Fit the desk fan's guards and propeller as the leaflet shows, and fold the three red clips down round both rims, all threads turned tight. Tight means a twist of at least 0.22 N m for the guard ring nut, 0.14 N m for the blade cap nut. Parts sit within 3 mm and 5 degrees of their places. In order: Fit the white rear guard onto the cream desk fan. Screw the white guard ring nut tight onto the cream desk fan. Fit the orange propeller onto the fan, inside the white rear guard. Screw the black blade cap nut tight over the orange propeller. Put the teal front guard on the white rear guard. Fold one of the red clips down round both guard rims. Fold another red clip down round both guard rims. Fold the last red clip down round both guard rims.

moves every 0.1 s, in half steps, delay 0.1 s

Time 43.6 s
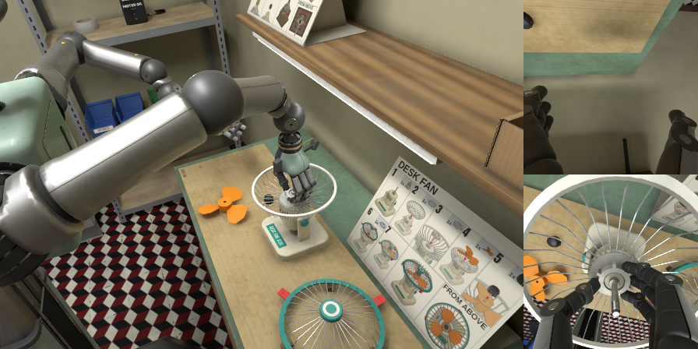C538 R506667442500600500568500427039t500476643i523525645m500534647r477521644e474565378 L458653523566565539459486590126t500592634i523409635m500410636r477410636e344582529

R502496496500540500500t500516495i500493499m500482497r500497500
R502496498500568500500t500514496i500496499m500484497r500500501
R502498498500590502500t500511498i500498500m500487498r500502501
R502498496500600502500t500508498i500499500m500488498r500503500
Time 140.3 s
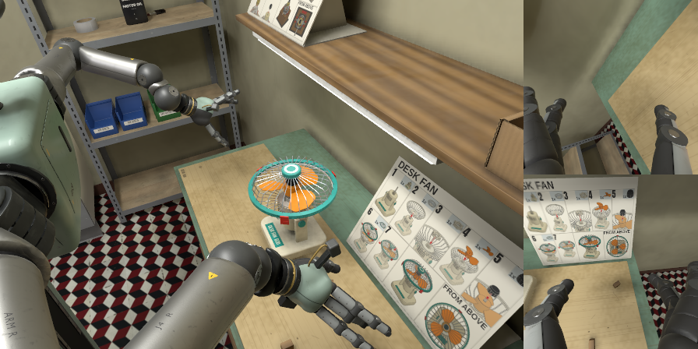C538 R527654350574565520532492406110t500435644i523603629m500563646r477602629e454584264 L455654521566564538471569434126t500576645i523398630m500426647r477399631e340587528

hold
hold
L498500500
hold
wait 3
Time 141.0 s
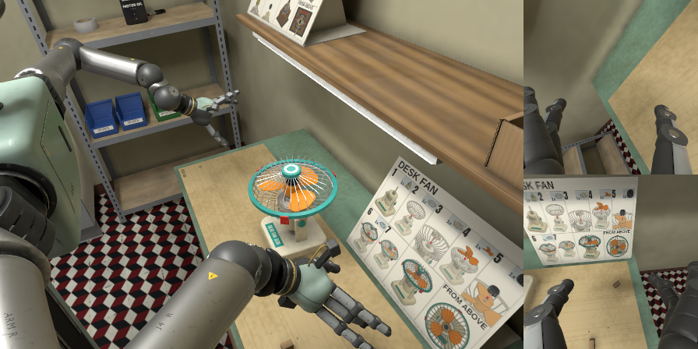C538 R527654350574564520533492406110t500435644i523603629m500563646r477602629e454584264 L455655521566564538471569434126t500576645i523398630m500426647r477399631e340587528

hold
hold
hold
hold
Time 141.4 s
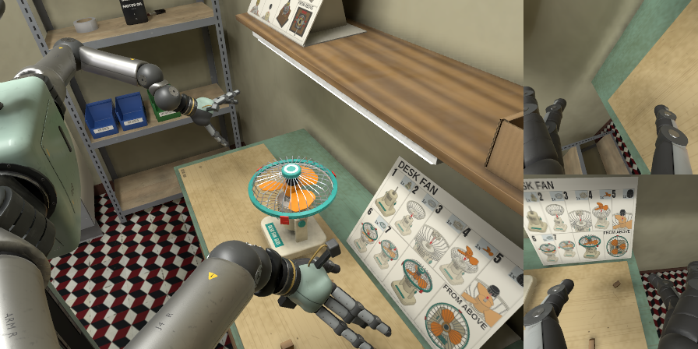C538 R527654350574564520533492406110t500435644i523603629m500563646r477602629e454584264 L455655521566564538471569434126t500576645i523398630m500426647r477399631e340587528

hold
hold
hold
hold
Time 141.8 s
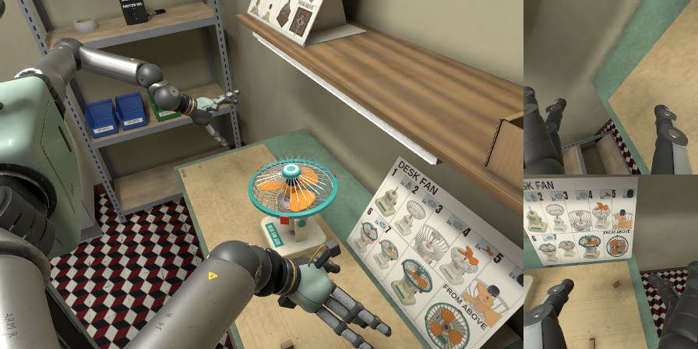C538 R527654350574564520533492406110t500435644i523603629m500563646r477602629e454584264 L455655521566564538471569434126t500576645i523398630m500426647r477399631e340587528

done
